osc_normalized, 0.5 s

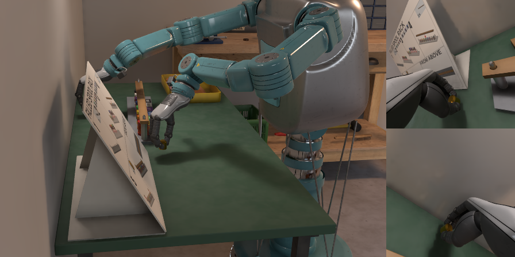R 741 -80 47, 16 -3 -99, 96 -21 16, 14, tips 15 30 124, 22 60 126, 4 59 125. L 535 262 39, 3 2 -100, -77 -64 -4, 14, tips 15 -31 124, 21 -60 125, 4 -60 125. Base. Camera 691 1512 535, -18 -92 -34, -98 18 3

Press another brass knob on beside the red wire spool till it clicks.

[-0.211, -0.161, 0.309, 0.010, 0.005, 0.013, 1.00, 0.000, 0.000, 0.000, 0.000, 0.000, 0.000, 0.000, 0.000, 0.000, -0.003, -0.023, 0.324, 0.000, 0.000, 0.000, 0.99, -0.005, -0.030, -0.011, -0.005, 0.013, -0.005, 0.001, 0.006, -0.002, 0.000, 0.000, 0.000]
